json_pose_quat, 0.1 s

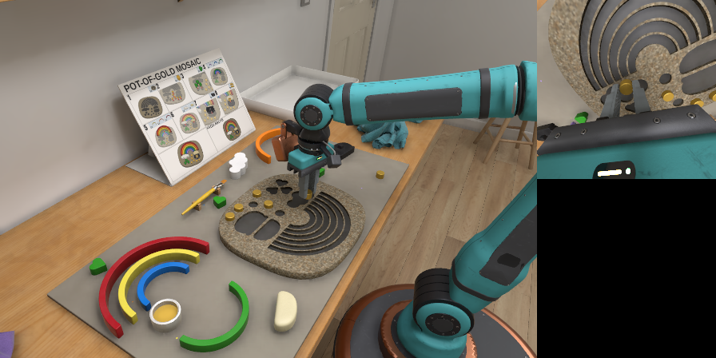R 396 186 75, 1 0 -100, -1 100 0, 21. Camera -124 783 645, 61 -55 -57, -65 -76 2
{"arm": {"position": [0.396, 0.186, 0.075], "rotation": [0.003, -0.005, 1.000, -0.001], "gripper": 0.021}}

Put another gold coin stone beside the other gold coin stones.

{"arm": {"position": [0.410, 0.245, 0.068], "rotation": [0.002, -0.005, 1.000, 0.004], "gripper": 0.000}}
